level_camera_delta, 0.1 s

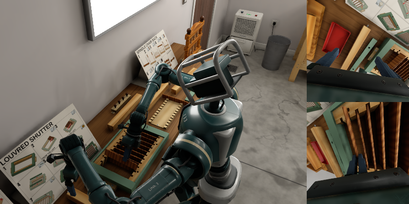R -108 1003 806, -26 87 -42, 40 50 77, 6. L -269 889 604, 0 100 0, 21 0 98, 110. Base. Camera 1075, 2 63 78, 100 -3 0

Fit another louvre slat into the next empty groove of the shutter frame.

R499502499500500500494 B500500500
